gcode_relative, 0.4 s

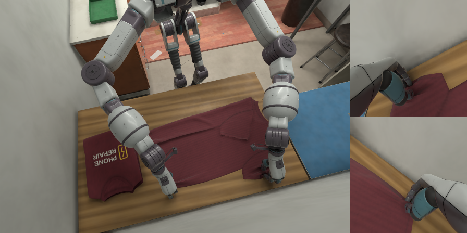R 879 -477 819, 0 1 -100, 100 -5 0, 1, tips 23 52 148, 30 72 152, 6 76 152. L 1008 -3 820, 0 0 -100, -100 5 0, 15, tips 22 -43 151, 30 -76 153, 6 -80 153. Base. Camera 951 -431 1801, -39 11 -92, 38 92 -5

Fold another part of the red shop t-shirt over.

T1 G91 G1 X-4.1 Y0.3 Z0.4 A0.0 B0.0 C0.0 S4.8
T1 M100 (thumb) -0.6 -4.2 2.1
T1 M100 (index) 0.1 2.2 1.2
T2 G91 G1 X-4.0 Y0.3 Z-0.4 A0.0 B0.0 C0.0 S23.3
T2 M100 (thumb) -0.3 -1.3 0.3
T2 M100 (index) 0.0 1.7 0.3
T2 M100 (middle) 0.0 1.5 0.0
